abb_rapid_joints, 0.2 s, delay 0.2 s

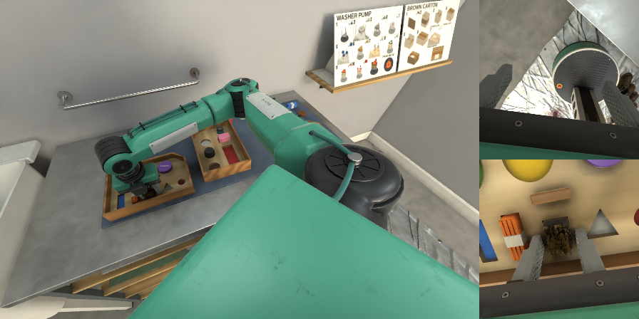R joints 77 32 -89 111 73 -91 107, 511 -102 44, 9 -5 -99, -47 -88 0, 40. L joints 101 62 -69 116 110 -115 60, 447 306 345, 0 0 -100, 0 -100 0, 110. Torso joints 574. Base. Head -50 50. Camera 91 -68 565, 42 -48 -77, -76 -64 -1
T_ROB_R: MoveAbsJ [77.5,31.9,-89.2,111.3,72.7,-90.6,107.3], vmax, fine, tool0;
T_ROB_R: g_MoveTo 39.9;
T_ROB_L: MoveAbsJ [101.3,61.7,-68.9,115.9,110.2,-114.8,59.9], vmax, fine, tool0;
T_ROB_L: g_MoveTo 110.0;
Set_torso [574.2];
Set_base [0.0,0.0,0.0];
Set_head [-49.9,50.1];

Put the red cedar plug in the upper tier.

T_ROB_R: MoveAbsJ [79.5,32.4,-87.5,111.5,75.5,-92.7,106.0], vmax, fine, tool0;
Set_base [0.1,0.0,0.0];
